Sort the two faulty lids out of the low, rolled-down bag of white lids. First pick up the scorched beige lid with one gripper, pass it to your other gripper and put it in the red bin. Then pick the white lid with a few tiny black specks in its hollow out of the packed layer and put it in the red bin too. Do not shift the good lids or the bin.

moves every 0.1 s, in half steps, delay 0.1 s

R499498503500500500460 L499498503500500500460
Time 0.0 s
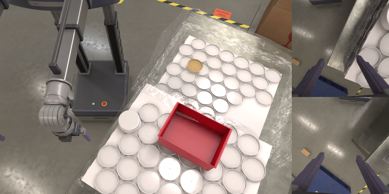C564 R349704306500600500600500500080e350641331 L435704306500600500600500500080e435641331

R504498507500496500460 L508498509500498500460
R512498516501492497460 L520498523500496500460
R522496529500486496500 L540498541500492500460
R528496540501480495460 L556496557500488500500
R535496549500474493463 L569496571500484500500
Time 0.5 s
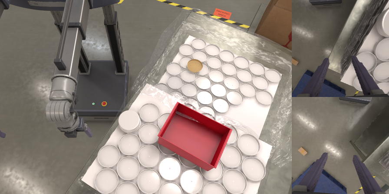C564 R352704308501600501600498505063e351641334 L438704309500600500600500503056e438641335

R541496555500470493500 L578498579500482500500
R543496558499470491500 L583498584500482500500
R542496557499470491500 L583498584500482500500
R543496558499468491500 L584498585500482500500
R540496558499468491500 L581498585500482500500
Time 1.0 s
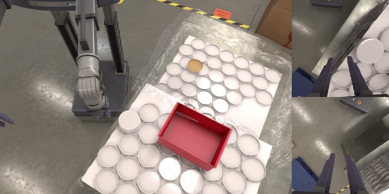C564 R362704323508600502594491532026e355641346 L460704331499600500598501519034e454641354

R540496558498468489500 L583498584499482498500
R542496557498468489500 L583498584501482497500
R543496558497468490500 L583498584502482499500
R543494558497470490500 L583498584500482500500
R543494558497470490500 L583498584500482500500
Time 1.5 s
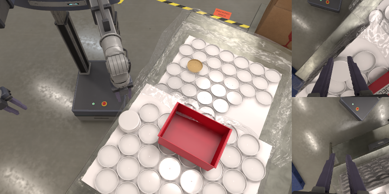C564 R372703336515599503582485555026e360641359 L478704350500600500594500533034e471641374

R542494557497470490500 L581498585502482499500
R542494557497468490500 L583498584502482499500
R540494558497468490500 L583498584500482500500
R540494558494470490500 L583498584499482498500
R542492557494470490500 L583498584501482497500
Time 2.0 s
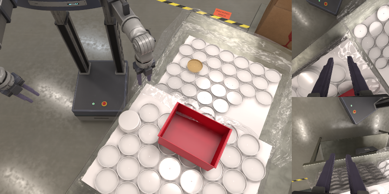C564 R382702350522597506563481575026e365641372 L499704371499600500588501547034e488641393

R542492557494470490500 L583498584502482499500
R542492557494470490500 L581498585502482499500
R540492558494470490500 L580498583500482500500
R539492556493470488500 L582498582500482500500
R541492555491470489500 L582498582502482499500
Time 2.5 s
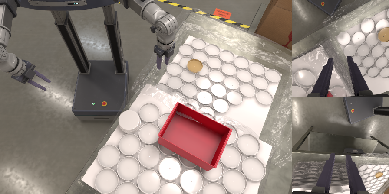C564 R394701366530595507537481591026e370641385 L522704395499600499578501562034e504641412

R541492555491470489500 L583498584502482499500
R542492557491470489500 L583498584501482497500
R542492557491470489500 L583498584501482497500
R540492558491470489500 L582498582502482499500
R540490558491472489500 L582498582500482500500
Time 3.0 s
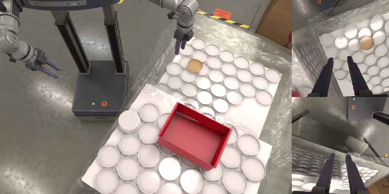C564 R405699380536593509510487599026e375641398 L543704416500600500568500574034e521641429

R539490556490472487500 L583498584500482500500
R541490555489472488500 L581498585502482499500
R541490555489472488500 L580498583502482499500
R542490557489472488500 L581498580502482499500
R536490551490474490500 L575498574502482499500
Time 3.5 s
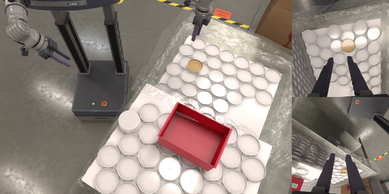C564 R414698393543590510487495599026e379641411 L562704435499600500556501583034e539641445

R530492543491478492500 L563498565502484499500
R521492532493484492500 L544498548501490497500
R515494521496488493500 L530498531499494498500
R507496512498494497500 L514496517500496500500
hold
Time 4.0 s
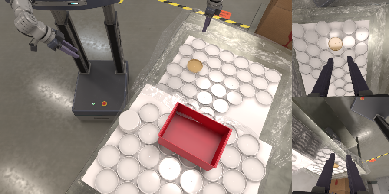C564 R422696404547587511469504595026e382641419 L577704451500600499546501589034e552641457

L500498500
hold
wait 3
R496498498
hold
R495498499
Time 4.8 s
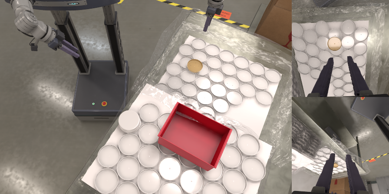C564 R422696404548587511469504595026e382641420 L578704451499600500546500589034e554641458

hold
hold
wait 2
R499504498 L497504499
R499514498e500516500 L497512499e497516499
R497526499e500526500 L497524499e497526499
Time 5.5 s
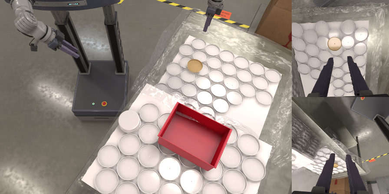C564 R422697404548587511469504595026e382641420 L578705451499600500546500589034e554641458

R497536499e500536500 L497534499e497536499
R497546499e501544502 L497544499e497544499
R497554499e504548500 L497554499e497548499
R497558499e505548501 L497558499e497548499
R497558499e505548501 L497558499e498548501
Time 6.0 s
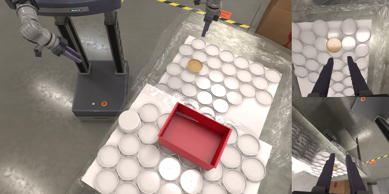C564 R422707404547588511469504595026e382651420 L578715451499600500546500589034e554651458

R497558499e503548501 L497558499e498548501
R497556499e501548502 L497558499e500548500
R497554499e500548500 L497556499e500548500
R497556499e501548502 L497560499e500548500
R497556499e501548502 L498560501e500548500
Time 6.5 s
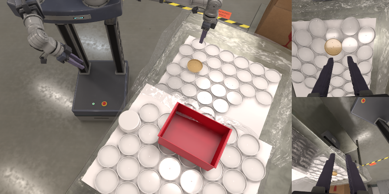C564 R422720404546588511469504595026e383663420 L577727451499600500546500589034e553663458

R498556501e501548502 L498558501e500548500
R498554501e500548500 L499558498e500548500
R497554499e500548500 L499556498e499548498
R497556499e502548499 L497558499e499548498
R497556499e502548499 L497558499e497548499
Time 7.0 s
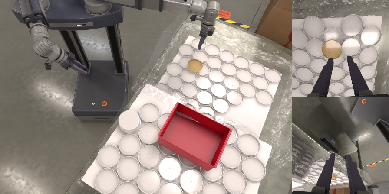C564 R422732404546588511469504595026e383676420 L578740451499600500546500589034e554676458

R497556499e502548499 L497558499e498548501
R499554498e500548500 L497556499e500548500
R499554498e502548499 L497558499e498548501
R497554499e500548500 L498558501e500548500
R497552499e498548501 L500554500e500548500
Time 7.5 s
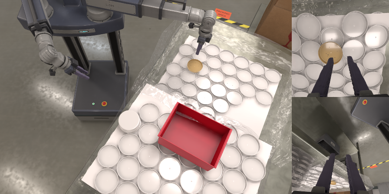C564 R422745404546588511469504595026e383688420 L577752451499600500546500589034e553688458

R497544499e496548500 L499548498e500548500
R497534499e495540499 L497536499e499540498
R497520499e497524499 L497522499e497524499
R498506501
hold
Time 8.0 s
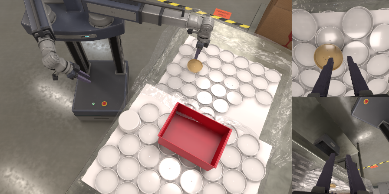C564 R422754404548587511469504595026e382699420 L578762451499600500546500589034e554699458

hold
hold
R499500498
R499510498e500512500 L497508499e497512499
R497526499e500528500 L497526499e497528499
R497544499e500542500 L497542499e497542499
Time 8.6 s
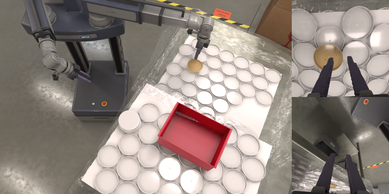C564 R422754404547587511469504595026e382699420 L578762451499600500546500589034e554699458

R497550499e500548500 L499548498e500548500
R497546499e500548500 L500546500e500548500
R497534499e500536500 L498534501e498536501
hold
L497500499
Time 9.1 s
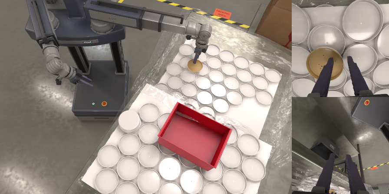C564 R422766404548587511469504595026e382710420 L578774451499600500546500589034e554710458

hold
hold
hold
L504498500
L512498500500500500466
L513498499
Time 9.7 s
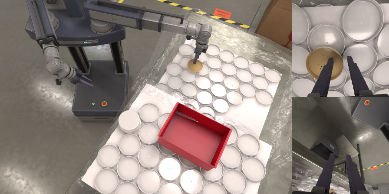C564 R422765404547587511469504595026e382711420 L578774451499600500546500589034e554711458

L512498500
hold
hold
hold
hold
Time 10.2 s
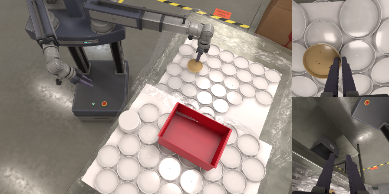C564 R422765404547587511469504595026e382711420 L580774451499600500546500589004e557711458

hold
hold
hold
L496498498
hold
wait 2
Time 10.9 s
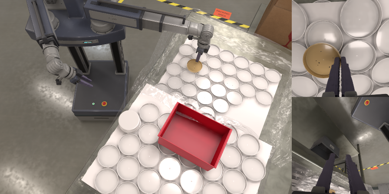C564 R422765404547587511469504595026e382711420 L580774451499600500546500589003e556711458

hold
R500494500 L497494499
R500486500e500488500 L497486499e497488499
R497476499e500478500 L498476501e497478499
R497468499e500468500 L498466501e498468501
R497458499e500460500 L498458501e498460501
R497450499e497456499 L497448499e497456499
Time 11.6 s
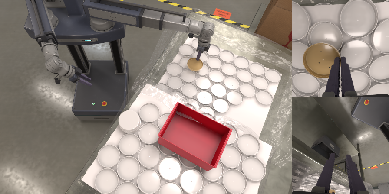C564 R422762404548587511469504595026e382707420 L580770451499600500546500589003e556707458

R497442499e496452500 L497442499e497452499
R498440501e495452499 L497438499e497452499
R498440501e496452500 L499438498e499452498
R497442499e497452499 L499436498e499452498
R497440499e497452499 L497436499e497452499
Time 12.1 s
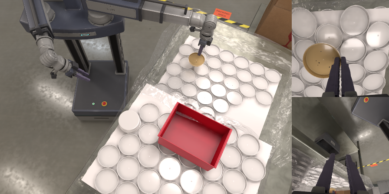C564 R422748404549586512469504595026e381695420 L580756451499600500546500589003e556695458

R499442498e499452498 L497436499e497452499
R499442498e500452500 L498436501e498452501
R499442498e500452500 L500436500e498452501
R498442501e498452501 L497436499e497452499
R498442501e498452501 L497436499e497452499
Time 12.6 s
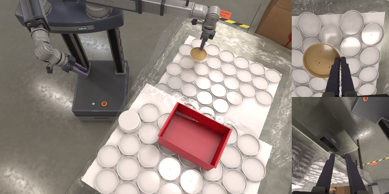C564 R422735404549586512469504595026e381682419 L580744451499600500546500589003e556682458

R497442499e498452501 L497436499e497452499
R497442499e499452498 L498436501e497452499
R497442499e498452501 L497436499e497452499
R497442499e500452500 L497436499e497452499
R497444499e500452500 L497438499e497452499
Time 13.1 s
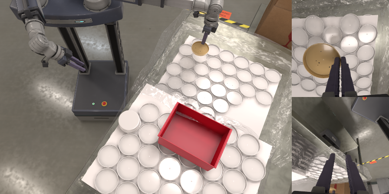C564 R422723404549586512469504595026e381670420 L580731451499600500546500589003e556670458

R497442499e500452500 L497436499e497452499
R498440501e498452501 L497434499e497452499
R497442499e497452499 L499436498e499452498
R497442499e500452500 L499436498e499452498
R499442498e500452500 L497436499e498452501
